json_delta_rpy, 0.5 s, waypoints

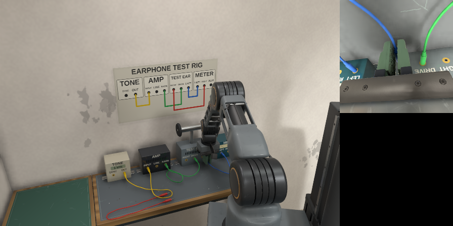R 208 -531 823, 4 -8 -100, 88 47 0, 8. Base. Camera 170 579 1526, 18 -91 -38, -98 -18 -3

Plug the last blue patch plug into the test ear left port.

{"arm": {"position": {"x": 7.2, "y": -10.6, "z": 0.2}, "rotation": {"roll": 0.0, "pitch": -0.1, "yaw": 0.5}, "grip": 0.00}, "base": {"forward": 0.1, "left": 0.0, "turn_left": 0.0}}
